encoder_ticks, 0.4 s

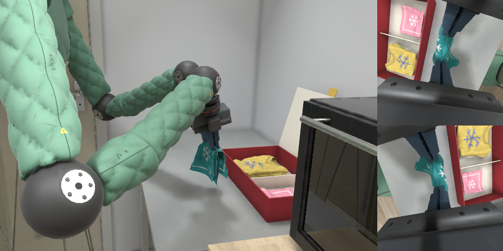R joints 8 40 -31 127 37 -87 -42, 567 -188 188, 26 23 -94, 97 -6 25, 3. L joints 22 15 -54 116 24 -95 -33, 573 -110 188, 23 -26 -94, -97 5 -26, 3. Torso joints 938. Base. Camera 199 -1071 506, 30 92 -26, 95 -31 1
2133,2499,1699,3496,2474,1061,1574,3,2304,2222,1439,3368,2325,971,1674,3,938,0,0,2048

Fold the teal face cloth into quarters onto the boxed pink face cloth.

2155,2513,1735,3464,2467,1105,1543,0,2359,2183,1429,3304,2304,1009,1642,1,938,0,0,2048
